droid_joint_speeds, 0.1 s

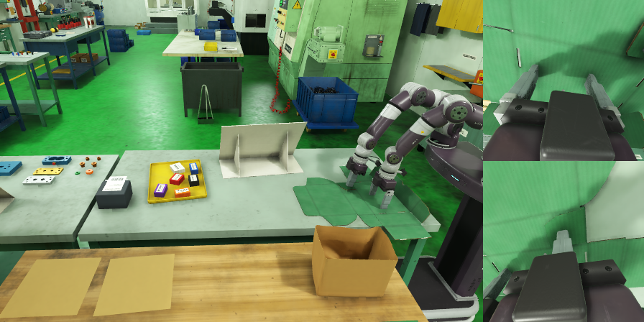R joints -13 43 18 84 0 24 11, 536 -76 874, 19 4 -98, 5 -100 -3, 0. L joints -22 34 27 91 -3 25 27, 448 41 866, 6 0 -100, 5 -100 0, 94. Torso joints 709. Base. Camera 1157 1140 1695, -7 -87 -49, -100 7 2

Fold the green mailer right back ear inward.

[-0.14, -0.33, 0.05, 0.31, -0.24, 0.13, 0.30, 0.99, 0.00, 0.00, 0.00, 0.00, 0.00, 0.00, 0.00, 0.00, -0.001, 0.000, 0.000, 0.00]
